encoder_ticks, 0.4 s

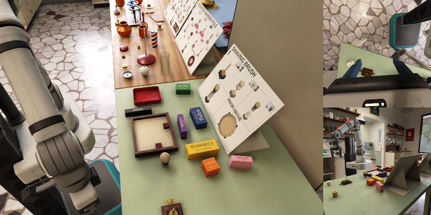R joints 91 11 116 0 53 -91, 54 -433 982, 0 0 -100, -1 100 0, 91. Torso joints 444. Base. Camera 79 -739 1565, 39 59 -71, 83 -56 -1
3080,2177,3366,2047,2649,1008,91,444,0,0,2048

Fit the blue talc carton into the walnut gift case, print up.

2928,2160,3423,2045,2610,1043,68,444,0,0,2048
